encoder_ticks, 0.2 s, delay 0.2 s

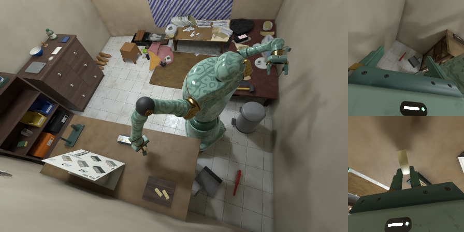R joints 19 143 -100 118 -20 26 -98, 26 -604 84, -10 -4 -99, 10 -99 3, 20. L joints -40 33 90 125 -83 106 -75, 249 450 221, 69 -58 -44, -59 -80 14, 110. Torso joints 230. Base. Camera 513 -500 1141, -45 18 -87, 59 79 -14
2260,3680,905,3393,1818,2343,929,20,1587,2419,3072,3473,1100,3250,1196,110,230,0,0,2048

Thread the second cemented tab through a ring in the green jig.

2358,3661,695,3297,1919,2435,1021,16,1587,2418,3073,3474,1100,3250,1196,110,230,0,0,2048
